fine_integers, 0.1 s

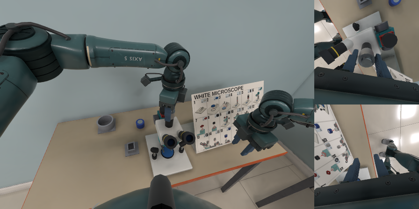R 371 -297 184, 0 1 -100, -96 -27 0, 37. L 448 -37 276, 1 0 -100, 94 -34 1, 42. Base. Camera 113 2 614, 75 2 -66, 2 -100 0
37078,-29742,18416,-24911,18983,128,3658,44760,-3745,27604,25715,17946,112,4238,0,0,0

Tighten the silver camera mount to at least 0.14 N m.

37060,-29742,18418,-24910,18982,127,3658,44760,-3739,27582,21925,22404,37,4237,-1,4,1
